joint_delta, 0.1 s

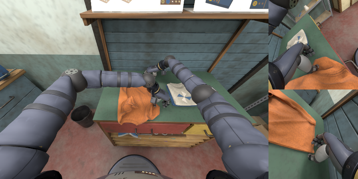R joints 71 17 -58 38 91 -65 -66, 727 -133 835, 14 1 -99, 31 95 6, 40, tips 14 19 124, 21 75 125, 4 75 125, -12 75 122, -28 77 109. L joints 86 5 -98 87 91 -46 -9, 444 -163 846, 0 4 -100, -2 100 4, 41, tips 15 -19 124, 21 -75 125, 4 -75 125, -13 -75 122, -28 -77 109. Torso joints 621. Base. Head 0 47. Camera 130 0 1332, 68 0 -73, 0 -100 0

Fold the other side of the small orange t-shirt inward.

R494495502490499506489499t500500500i500500500m500500500r500500500l500499500 L485496495486492508489501t500500500i500501500m500501500r500501500l500500500 B500500500
